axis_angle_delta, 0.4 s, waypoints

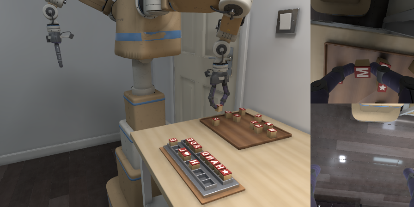R 388 -129 251, 0 0 -100, 0 100 0, 126, tips 0 -74 146, 0 74 147. L -193 385 69, 0 0 -100, -100 -9 0, 19, tips 0 18 146, 0 -17 146. Base. Camera 411 1083 395, -38 -86 -33, -91 42 -5

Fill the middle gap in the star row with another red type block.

right position: 0.0 0.0 0.0; rotation: 0.85 -0.52 0.05 0.1
left position: 2.4 3.3 1.8; rotation: -0.01 -0.01 -1.00 22.1; gripper: 0.4; thumb: 0.0 -0.8 -0.3; index: 0.0 1.2 -0.5
base: 0.0 0.0 0.0
